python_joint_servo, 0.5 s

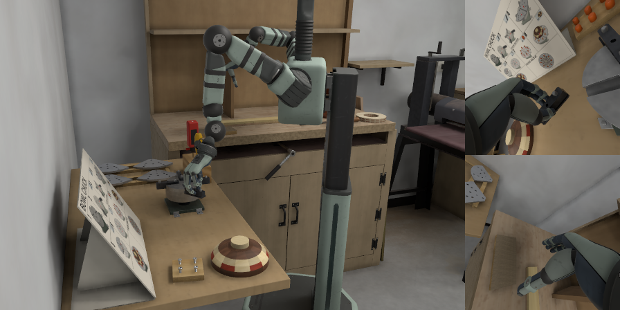R joints 170 69 37 131 77 1 -28, 416 -344 326, 0 -1 -100, 99 -17 1, 81, tips 13 -10 103, 18 89 104, 3 90 105, -11 90 102. L joints 130 15 -14 131 29 28 47, 357 428 111, -7 6 -100, -50 -87 -2, 11, tips 13 -26 104, 20 -50 106, 5 -49 106, -9 -36 47. Torso joints 821. Base. Camera -6 1654 654, 18 -93 -32, -98 -19 1
right.servo_j([2.966, 1.212, 0.639, 2.282, 1.345, 0.020, -0.486])
right.gripper.move(0.081)
right.move_thumb(0.013, -0.010, 0.103)
right.move_index(0.018, 0.089, 0.104)
right.move_middle(0.003, 0.090, 0.105)
right.move_ring(-0.011, 0.090, 0.102)
left.servo_j([2.262, 0.269, -0.237, 2.279, 0.510, 0.485, 0.812])
left.gripper.move(0.011)
left.move_thumb(0.013, -0.026, 0.104)
left.move_index(0.020, -0.050, 0.106)
left.move_middle(0.005, -0.049, 0.106)
left.move_ring(-0.009, -0.036, 0.047)
torso.move(0.821)
base.move(0.000, 0.000, 0.000)

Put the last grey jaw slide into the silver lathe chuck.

right.servo_j([2.967, 1.214, 0.638, 2.282, 1.345, 0.020, -0.487])
left.servo_j([2.262, 0.255, -0.223, 2.312, 0.506, 0.532, 0.793])
left.gripper.move(0.000)
left.move_thumb(0.015, -0.043, 0.099)
left.move_index(0.018, -0.042, 0.102)
left.move_middle(0.005, -0.041, 0.102)
